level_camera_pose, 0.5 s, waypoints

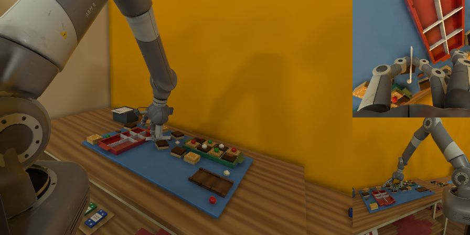R -70 367 798, -11 97 24, -37 -26 89, 0, tips 0 -12 175, 30 103 172, 0 10 178, -30 102 173. Base. Camera 437, 3 32 95, 100 -9 0
R482592449489597524463474589000t500500500i500500500m500500500r500500500 B500500500

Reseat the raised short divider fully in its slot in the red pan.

R482589450500600501462499592000t500504498i500498502m500493497r500498501
